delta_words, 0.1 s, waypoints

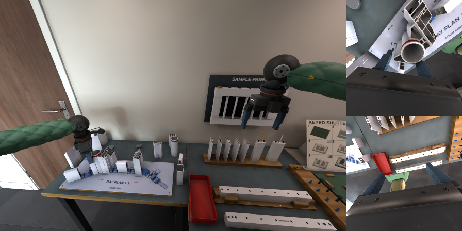R 338 262 421, 0 100 0, 100 0 -7, 110. L -448 518 508, 0 100 -1, 48 -1 -88, 62. Base. Camera 636, 0 46 89, 100 0 0

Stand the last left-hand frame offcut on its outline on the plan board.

R right 0 tipaway 0 L up 60 tipaway 0 open 1 B500500500
